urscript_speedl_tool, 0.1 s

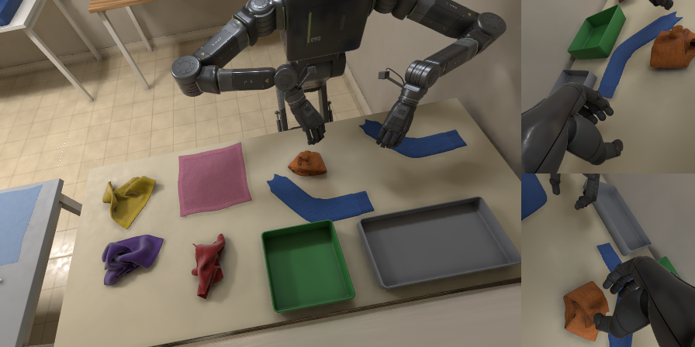R 104 741 576, 0 100 0, 69 0 -73, 39, tips 15 20 124, 21 74 125, 4 74 125, -13 75 122, -28 77 109. L 358 766 559, 0 100 0, 55 0 84, 39, tips 15 -20 124, 21 -74 125, 4 -74 125, -13 -74 122, -28 -77 109. Base. Camera 910, -9 87 49, 99 10 0

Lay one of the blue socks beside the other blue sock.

speedl(in_tool([0.192, 0.072, 0.032, 0.00, 0.00, 0.00]), a=5) # right
rq_move(150) # right
set_thumb([0.000, 0.000, 0.000]) # right
set_index([0.000, 0.000, 0.000]) # right
set_middle([0.000, 0.000, 0.000]) # right
set_ring([0.000, 0.000, 0.000]) # right
set_little([0.000, 0.000, 0.000]) # right
speedl(in_tool([-0.164, 0.141, 0.014, 0.02, 0.01, -0.35]), a=5) # left
rq_move(151) # left
set_thumb([0.000, 0.000, 0.000]) # left
set_index([0.000, 0.000, 0.000]) # left
set_middle([0.000, 0.000, 0.000]) # left
set_ring([0.000, 0.000, 0.000]) # left
set_little([0.000, 0.000, 0.000]) # left
set_base([0.000, 0.000, 0.00])
